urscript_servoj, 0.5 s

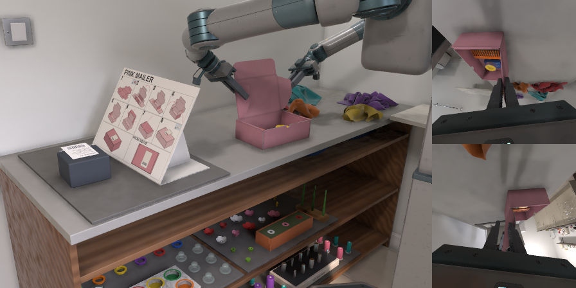R joints 68 67 -101 88 -25 47 -89, 564 -310 990, 13 85 -52, -92 29 25, 23. L joints 76 15 -99 64 -47 64 -70, 614 -71 998, -38 -62 -68, 92 -29 -25, 9. Torso joints 872. Base. Camera -247 1227 1381, 57 -74 -35, -79 -61 2
servoj([1.1821, 1.1629, -1.7567, 1.5445, -0.4307, 0.8249, -1.5511]) # right
rq_move(209) # right
servoj([1.3276, 0.2623, -1.7271, 1.1138, -0.8205, 1.1193, -1.2250]) # left
rq_move(238) # left
set_torso([0.872])
set_base([0.000, 0.000, 0.0000])

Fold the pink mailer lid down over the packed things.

servoj([1.2124, 1.1318, -1.7961, 1.6688, -0.4643, 0.6838, -1.4809]) # right
rq_move(94) # right
servoj([1.3269, 0.2618, -1.7290, 1.1118, -0.8232, 1.1164, -1.2228]) # left
rq_move(246) # left
set_torso([0.873])
set_base([0.000, 0.000, 0.0006])
